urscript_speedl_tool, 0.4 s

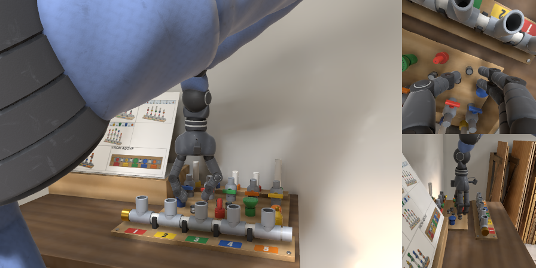R -20 280 831, -3 100 1, -100 -3 -1, 36, tips 0 -30 176, 15 29 178, -15 29 178. Camera 1168, 0 14 99, 100 1 0

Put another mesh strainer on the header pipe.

speedl(in_tool([0.000, -0.005, 0.060, 0.00, 0.01, 0.02]), a=5)
rq_move(222)
set_thumb([0.000, 0.012, 0.000])
set_index([0.000, -0.011, 0.000])
set_middle([0.000, -0.011, 0.000])
